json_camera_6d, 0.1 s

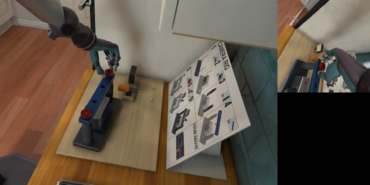R -105 -75 767, 23 83 51, 48 -55 68, 38, tips 15 20 124, 24 73 125, 6 74 125, -10 40 66, -22 39 59. Camera 643, 10 -73 -68
{"arm": {"position": [-0.105, -0.075, 0.767], "rotation": [-0.847, -0.088, 0.525, 0.481, -0.550, 0.683], "gripper": 0.038, "thumb": [0.015, 0.020, 0.124], "index": [0.024, 0.073, 0.125], "middle": [0.006, 0.074, 0.125], "ring": [-0.010, 0.040, 0.066], "little": [-0.022, 0.039, 0.059]}}

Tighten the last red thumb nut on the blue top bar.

{"arm": {"position": [-0.104, -0.074, 0.765], "rotation": [-0.871, -0.241, 0.429, 0.487, -0.549, 0.679], "gripper": 0.038, "thumb": [0.015, 0.020, 0.124], "index": [0.024, 0.074, 0.125], "middle": [0.006, 0.074, 0.125], "ring": [-0.010, 0.040, 0.065], "little": [-0.021, 0.039, 0.059]}}
